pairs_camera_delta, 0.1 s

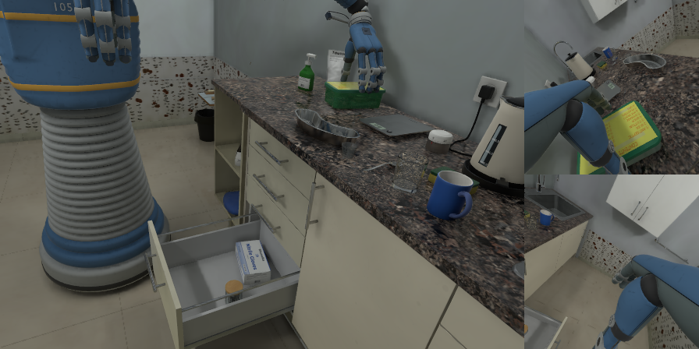R -320 -286 745, -7 87 48, 39 47 -79, 154, tips 26 -17 196, 37 167 199, 7 168 200, -22 168 194. L 366 -369 1349, -8 89 45, -23 -45 86, 154, tips 26 15 197, 37 -165 199, 7 -164 199, -22 -166 194. Camera 1264, 7 -87 -48

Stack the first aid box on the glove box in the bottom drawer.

R: position x=+1 y=+0 z=+0 rotation rx=+0.0 ry=+0.0 rz=+0.1 | L: position x=-1 y=+16 z=+10 rotation rx=-2.5 ry=+0.2 rz=-0.8 thumb thumb_x=+0 thumb_y=+0 thumb_z=+0 index index_x=+0 index_y=+0 index_z=+0 middle middle_x=+0 middle_y=+0 middle_z=+0 ring ring_x=+0 ring_y=+0 ring_z=+0
